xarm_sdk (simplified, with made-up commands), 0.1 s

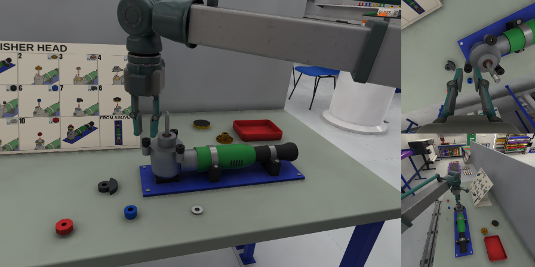R 808 -562 140, 0 0 -100, -93 37 0, 23. Base. Camera 846 -4 403, -25 -86 -44, -97 25 7
arm.set_servo_cartesian([807.9, -561.8, 140.0, 179.9, 0.0, -111.6])
arm.set_gripper_position(204)
base.move(0.0, 0.0, 0.0)

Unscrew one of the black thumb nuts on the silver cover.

arm.set_servo_cartesian([807.9, -561.8, 139.5, 179.9, 0.0, -150.9])
base.move(-0.2, 0.0, 0.0)
